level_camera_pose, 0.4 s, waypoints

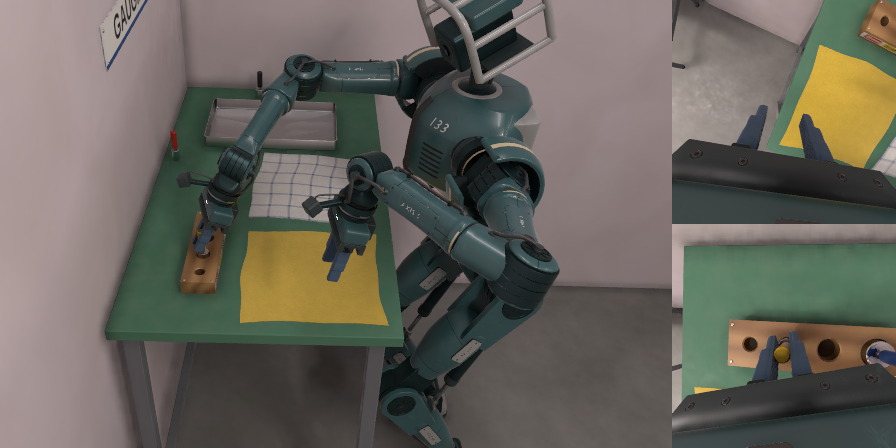R -251 972 1193, -41 91 -13, -28 1 96, 15. L 32 836 976, -26 96 -4, -17 -1 99, 44. Base. Camera 1037, 3 60 80, 100 -5 0
R437743548459591487472501596015 L508709494474596496483499599044 B500500500

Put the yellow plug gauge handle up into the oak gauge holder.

R437744548459590487472501596038
